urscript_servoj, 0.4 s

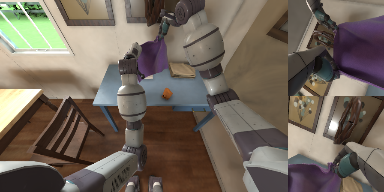R joints 63 24 -27 104 29 -87 37, 797 -112 1314, 33 22 -92, 94 1 34, 2, tips 26 50 152, 30 75 155, 6 71 154. L joints 26 -19 -6 120 -18 -52 -40, 744 85 1224, 76 37 -53, -65 45 -62, 0, tips 21 -42 155, 30 -61 154, 6 -63 155. Torso joints 569. Base. Head 0 50. Camera 104 0 1544, 64 0 -77, 0 -100 0
servoj([1.0930, 0.4170, -0.4646, 1.8193, 0.5142, -1.5103, 0.6469]) # right
rq_move(250) # right
set_thumb([0.026, 0.050, 0.152]) # right
set_index([0.030, 0.075, 0.155]) # right
set_middle([0.006, 0.071, 0.154]) # right
servoj([0.4595, -0.3391, -0.1044, 2.0872, -0.3211, -0.9106, -0.7007]) # left
rq_move(255) # left
set_thumb([0.021, -0.042, 0.155]) # left
set_index([0.030, -0.061, 0.154]) # left
set_middle([0.006, -0.063, 0.155]) # left
set_torso([0.569])
set_base([0.000, 0.000, 0.0000])
set_head([-0.0013, 0.8727])

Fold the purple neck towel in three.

servoj([1.0166, 0.4437, -0.4499, 1.8410, 0.5002, -1.4282, 0.6397]) # right
rq_move(255) # right
set_thumb([0.024, 0.062, 0.147]) # right
set_index([0.029, 0.060, 0.150]) # right
set_middle([0.006, 0.067, 0.152]) # right
servoj([0.6405, -0.3483, -0.0706, 2.0537, -0.3410, -1.2899, -0.5163]) # left
set_thumb([0.023, -0.067, 0.147]) # left
set_index([0.029, -0.050, 0.149]) # left
set_middle([0.007, -0.055, 0.151]) # left
set_base([0.000, 0.000, -0.0002])
set_head([0.0001, 0.8726])
